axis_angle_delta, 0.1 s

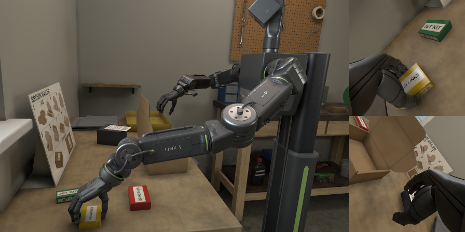R 459 -204 966, 27 7 -96, 72 64 25, 49, tips 12 9 104, 18 70 106, 3 70 105, -11 70 102, -23 72 92. L 659 444 815, 0 0 -100, -99 -14 0, 46, tips 13 -9 105, 18 -68 105, 3 -68 105, -11 -67 102, -23 -66 92. Base. Camera 491 1049 1221, -6 -98 -21, -100 5 5

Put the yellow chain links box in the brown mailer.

right position: 0.0 0.0 0.0; gripper: 4.9; thumb: 0.0 0.0 0.0; index: 0.0 0.1 -0.1; middle: 0.0 0.0 0.0; ring: 0.0 -0.1 0.1; little: 0.0 -0.1 0.0
left position: 0.0 0.1 2.9; gripper: 3.1; thumb: 0.0 -1.3 -0.1; index: 0.0 0.6 0.0; middle: 0.0 0.4 -0.1; ring: 0.0 0.2 0.0; little: 0.0 0.1 0.0
base: 0.0 0.0 0.0
